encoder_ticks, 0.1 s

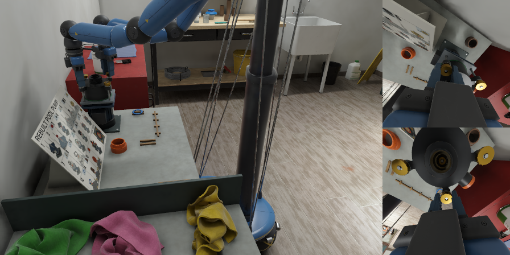R joints -17 29 74 0 -103 -49, 586 -65 253, 0 0 -100, 91 -41 0, 28. L joints -14 44 48 0 -92 50, 659 74 252, 0 -1 -100, 59 -81 0, 28. Torso joints 833. Base. Camera 31 1197 724, 10 -86 -50, -99 -13 1
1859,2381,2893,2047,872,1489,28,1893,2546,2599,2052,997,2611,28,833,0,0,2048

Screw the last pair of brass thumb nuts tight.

1859,2380,2893,2047,871,1820,15,1894,2552,2590,2051,999,2275,14,833,0,0,2048
